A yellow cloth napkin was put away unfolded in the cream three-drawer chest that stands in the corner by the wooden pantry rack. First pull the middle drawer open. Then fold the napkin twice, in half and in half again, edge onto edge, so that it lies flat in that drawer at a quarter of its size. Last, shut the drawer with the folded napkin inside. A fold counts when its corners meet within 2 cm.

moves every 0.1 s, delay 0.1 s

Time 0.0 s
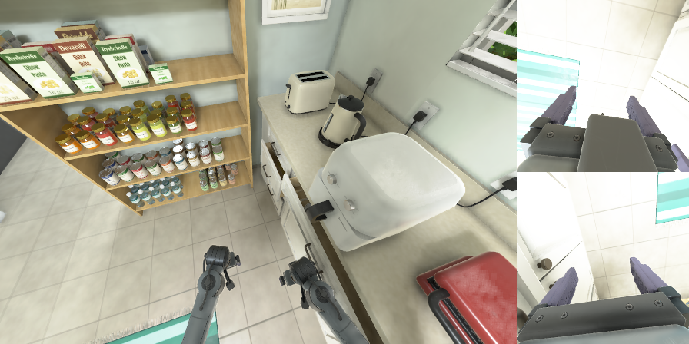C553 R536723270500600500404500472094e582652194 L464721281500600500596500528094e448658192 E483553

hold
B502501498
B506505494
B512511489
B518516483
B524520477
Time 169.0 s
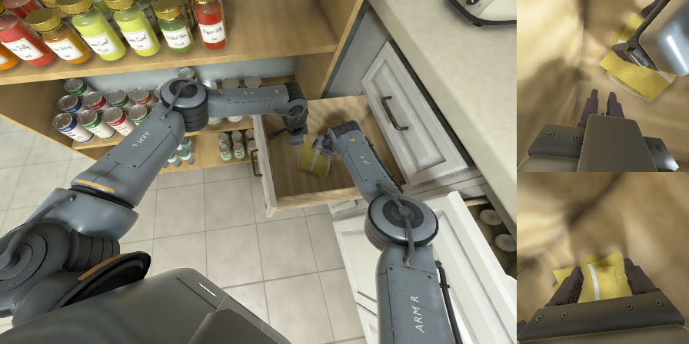C569 R574683349514593535591502459069e563588256 L541671353524596516511513402020e457583323 E531569

hold
hold
R499504498500500500493
hold
R499503498500500500497
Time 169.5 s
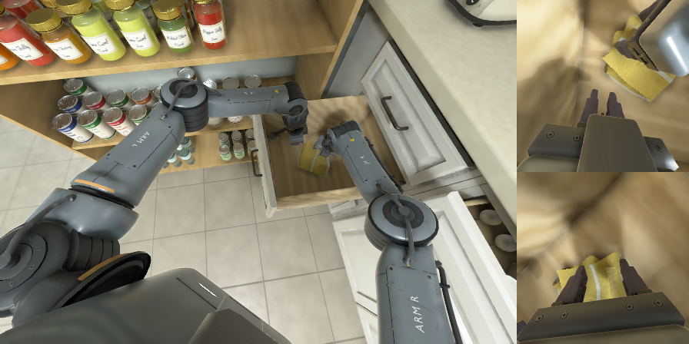C569 R574683349514593535591501459057e564588256 L541671353524596516511513402020e457583323 E531569

hold
hold
R499503498499500501495
R499504498
hold
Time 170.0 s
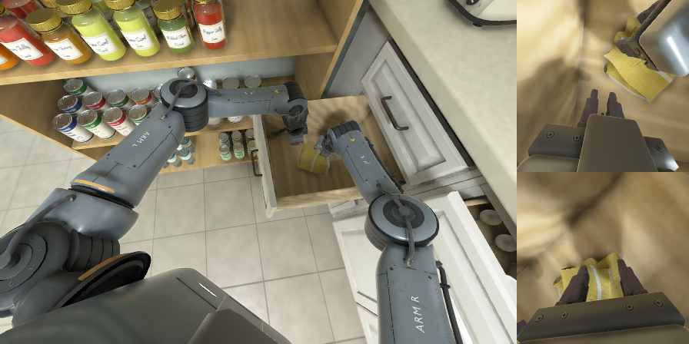C569 R574683349514593535591502459052e563588256 L541671353524596516511513402020e457583323 E531569

hold
R499504499500500500493
hold
R499503498
hold
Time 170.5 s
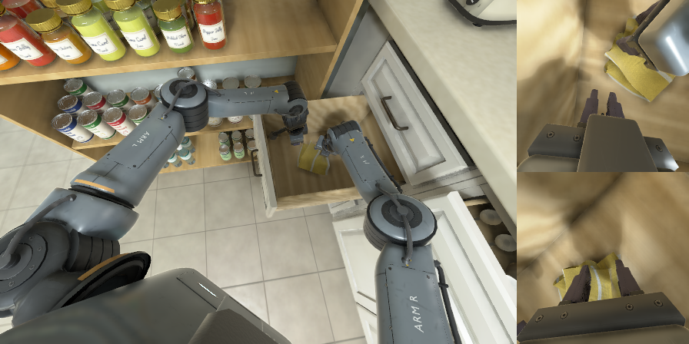C569 R574683349514593535591502459045e563588256 L541671353524596516511513402020e457583323 E531569

R500504498500500500494
hold
hold
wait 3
R500504498499500500494
hold
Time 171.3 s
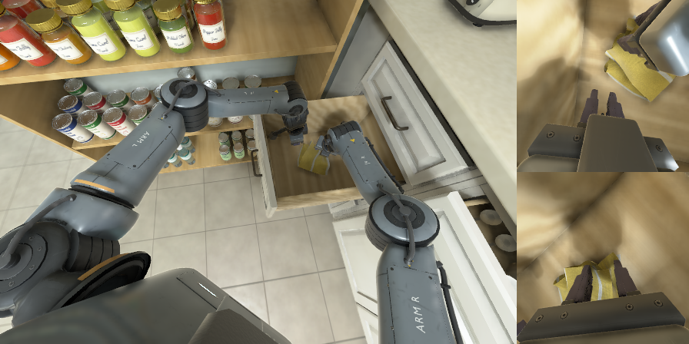C569 R574683349514593535591502459040e563588256 L541671353524596516511513402020e457583323 E531569

hold
hold
hold
hold
R500503498500500500493
hold
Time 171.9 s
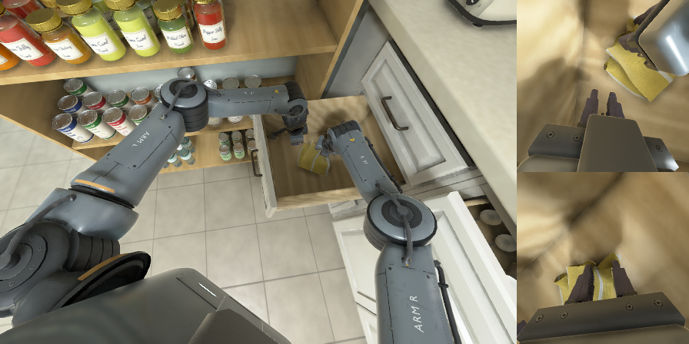C569 R574683349513593535591502459028e564588256 L541671353524596516511513402020e457583323 E531569

R500503498
hold
R500503498499500500493
R501502498
R502502498500500499492
R502501497
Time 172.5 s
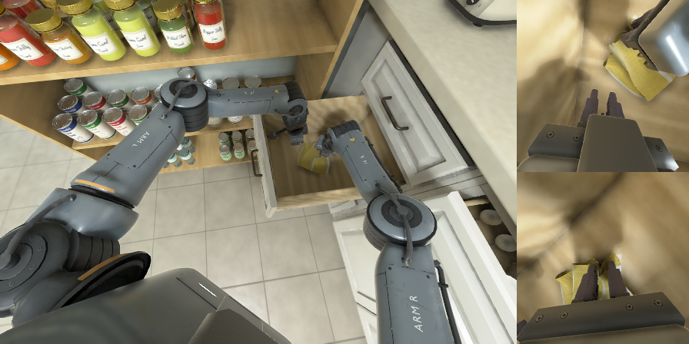C569 R574683349513593534591502459015e564588256 L541671353524596516511513402020e457583323 E531569

R501501498500500500493
R501501498499500500493
R500500499
hold
hold
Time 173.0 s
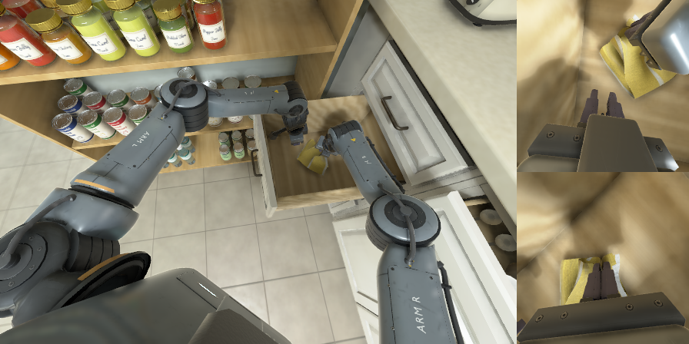C569 R574683348514593534591501459005e564588256 L541671353524596516511513402020e457583323 E531569

hold
R500501500
hold
hold
R500497499
R499493499501499500500
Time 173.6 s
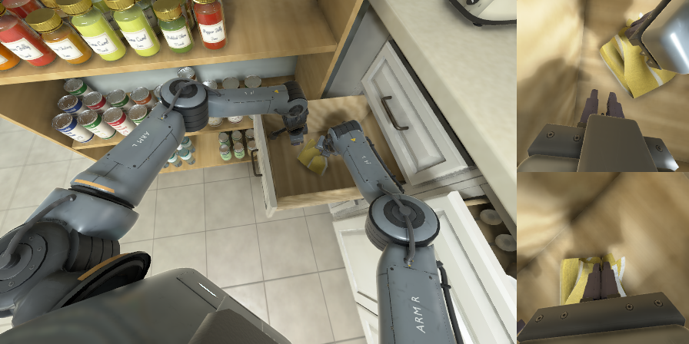C569 R574682348514593534591501460005e565588256 L541671353524596516511513402020e457583323 E531569

R499487498
R500481497500499499500
R499477497500498499500
R498476496500498499500
R497475493499498500500
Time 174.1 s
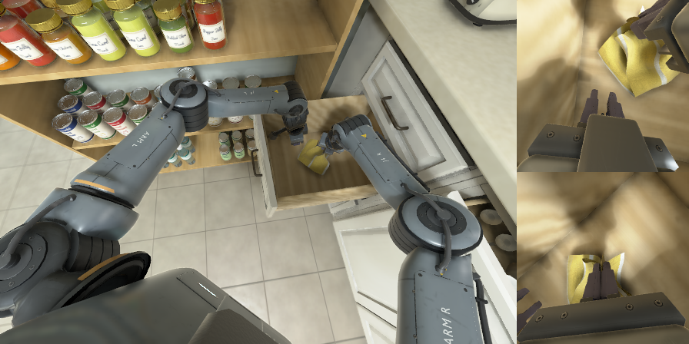C569 R573671346514593535593500463005e573579254 L541671353524596516511513402020e457583323 E531569

R495475491499497500500
R495474489499497499500
R494473488499497499500
R493474487498497499500
R493475486498496499500e508478495
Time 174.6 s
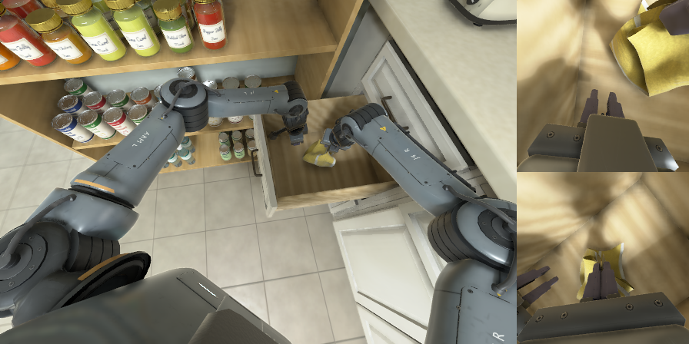C569 R570656339514593534595498468005e581568250 L541671353524596516511513402020e457583323 E531569

R493475486498496500500
R492476484498495500500
R492478483497494500500
R493480485497494501500
R495486489498496501500
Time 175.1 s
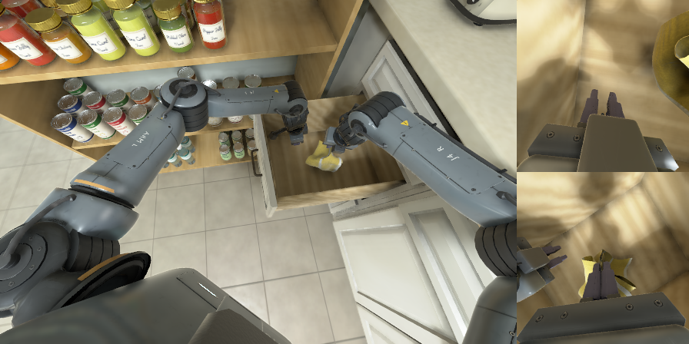C569 R566644332511594532597497477005e587558245 L541671353524596516511513402020e457583323 E531569

R496492493499498500500
R498496496
hold
hold
hold
R500500500500499500500
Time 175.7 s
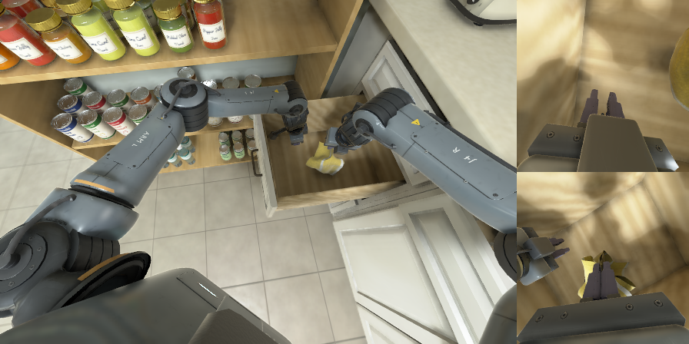C569 R566642330510594531598496479005e588556244 L541671353524596516511513402020e457583323 E531569

hold
R499498501499500500500
R499494503499501500500
R498487507498502501500
R498480510497503501500
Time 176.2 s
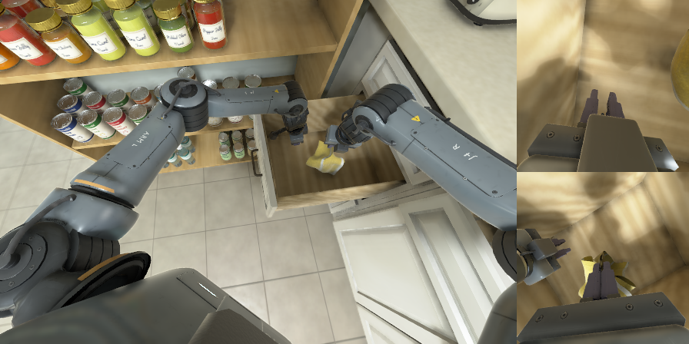C569 R565639331510595529598497478005e586555245 L541671353524596516511513402020e457583323 E531569

R497475511496503500500
R496473512496503500500
R496474512496503500500e472481512
R497474512496503500500e470481511
R498479510497503500500e474488509
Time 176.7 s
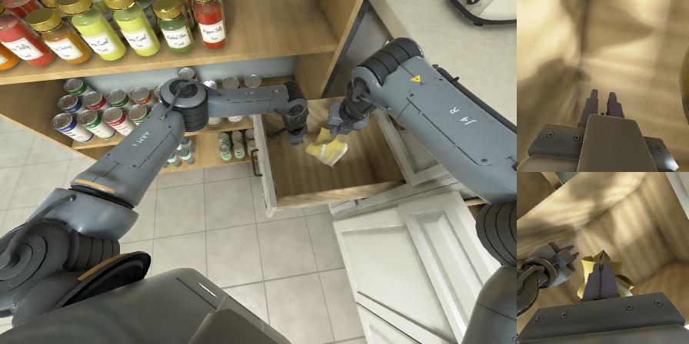C569 R563625338511597521596495473005e572547252 L541671353524596516511513402020e457583323 E531569

R498486506498502500500e482493506
R499492503e490495503
hold
hold
hold
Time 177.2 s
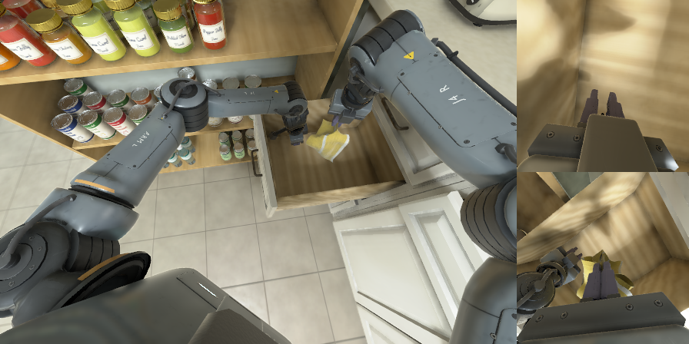C569 R563621339511597520596495471005e567545253 L541671353524596516511513402020e457583323 E531569

hold
hold
R500497500 L500497500
R500493500e499493500 L500493500e500493500
R500488500e500487500 L500488500e500487500
